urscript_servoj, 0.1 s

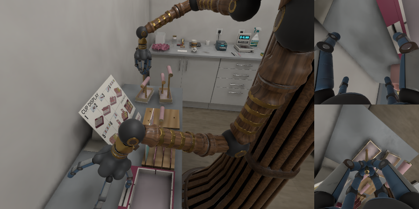R joints 70 92 -116 99 88 -64 -140, 616 -503 207, 0 0 -100, -98 18 0, 7, tips 0 -13 178, 14 -1 179, 1 14 179, -13 0 179. L joints 78 -10 -60 120 -4 -87 -7, 604 338 118, 46 8 -88, -86 -22 -47, 195, tips 0 110 179, 110 0 179, 0 -110 179, -110 0 179. Torso joints 538. Base. Camera 352 667 719, 11 -82 -56, -99 -14 2
servoj([1.2205, 1.6055, -2.0198, 1.7347, 1.5317, -1.1204, -2.4439]) # right
rq_move(246) # right
set_thumb([0.000, -0.013, 0.178]) # right
set_index([0.014, -0.001, 0.179]) # right
set_middle([0.001, 0.014, 0.179]) # right
set_ring([-0.013, 0.000, 0.179]) # right
servoj([1.3589, -0.1755, -1.0548, 2.0958, -0.0704, -1.5187, -0.1210]) # left
rq_move(0) # left
set_thumb([0.000, 0.110, 0.179]) # left
set_index([0.110, 0.000, 0.179]) # left
set_middle([0.000, -0.110, 0.179]) # left
set_ring([-0.110, 0.000, 0.179]) # left
set_torso([0.538])
set_base([0.000, 0.000, 0.0000])

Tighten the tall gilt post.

servoj([1.2235, 1.5966, -2.0154, 1.7321, 1.5255, -1.1245, -2.0713]) # right
rq_move(255) # right
set_thumb([0.000, 0.001, 0.170]) # right
set_index([-0.008, 0.000, 0.164]) # right
set_middle([-0.001, -0.010, 0.164]) # right
set_ring([0.010, 0.000, 0.164]) # right
servoj([1.3584, -0.1799, -1.0504, 2.0920, -0.0713, -1.5123, -0.1258]) # left
set_torso([0.541])
set_base([0.000, 0.000, 0.0001])
